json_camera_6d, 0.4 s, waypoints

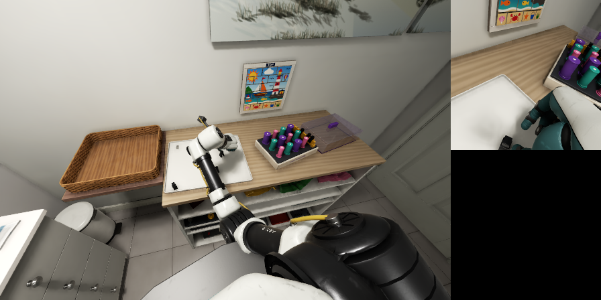R -9 -12 776, -20 44 87, 82 -41 40, 12, tips 15 28 125, 15 66 125, 7 44 74, -10 40 66, -21 39 60. Base. Head -29 46. Camera 641, 0 -69 -73
{"arm": {"position": [-0.009, -0.012, 0.776], "rotation": [-0.536, -0.796, 0.280, 0.820, -0.413, 0.396], "gripper": 0.012, "thumb": [0.015, 0.028, 0.125], "index": [0.015, 0.066, 0.125], "middle": [0.007, 0.044, 0.074], "ring": [-0.010, 0.040, 0.066], "little": [-0.021, 0.039, 0.060]}, "base": [0.000, 0.000, 0.000], "head": [-0.499, 0.800]}

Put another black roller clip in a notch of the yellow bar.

{"arm": {"position": [-0.019, 0.008, 0.819], "rotation": [-0.543, -0.793, 0.277, 0.815, -0.417, 0.402], "gripper": 0.011, "thumb": [0.015, 0.028, 0.125], "index": [0.015, 0.065, 0.125], "middle": [0.007, 0.044, 0.073], "ring": [-0.010, 0.040, 0.067], "little": [-0.021, 0.039, 0.059]}, "base": [0.000, 0.000, 0.000], "head": [-0.499, 0.800]}
